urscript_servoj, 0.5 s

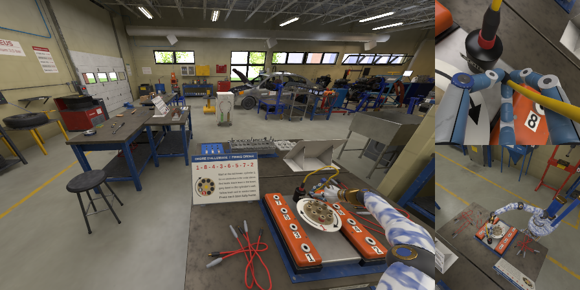R joints 48 69 45 50 10 49 16, 759 -204 131, 63 47 -62, 56 -83 -6, 9, tips 0 -13 145, 8 7 144, -12 6 145. Torso joints 558. Base. Camera 29 174 752, 86 22 -46, 25 -97 0
servoj([0.8375, 1.2120, 0.7891, 0.8758, 0.1671, 0.8486, 0.2832])
rq_move(240)
set_thumb([0.000, -0.013, 0.145])
set_index([0.008, 0.007, 0.144])
set_middle([-0.012, 0.006, 0.145])
set_torso([0.558])
set_base([0.000, 0.000, 0.0000])

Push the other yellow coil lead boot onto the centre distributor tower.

servoj([0.8416, 1.2078, 0.7900, 0.8812, 0.1682, 0.8489, 0.2827])
rq_move(233)
set_thumb([0.000, 0.008, 0.132])
set_index([-0.015, -0.009, 0.125])
set_middle([0.014, -0.008, 0.125])
